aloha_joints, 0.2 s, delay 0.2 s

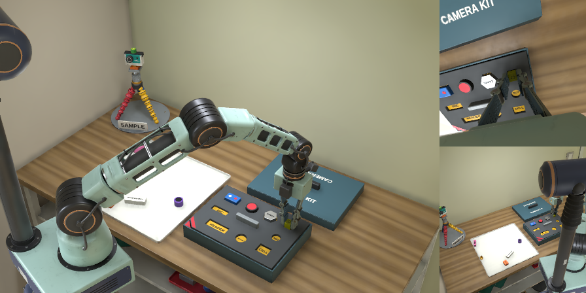R joints 26 55 17 76 -17 52 -19, 612 -158 84, 1 1 -100, 25 -97 -1, 21. Torso joints 397. Base. Camera -359 -1008 1307, 51 62 -59, 77 -64 -1
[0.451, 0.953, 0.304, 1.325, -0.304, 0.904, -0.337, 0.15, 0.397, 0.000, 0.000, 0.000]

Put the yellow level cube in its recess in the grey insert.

[0.444, 0.960, 0.298, 1.323, -0.309, 0.898, -0.330, 0.08, 0.397, 0.000, 0.000, 0.000]
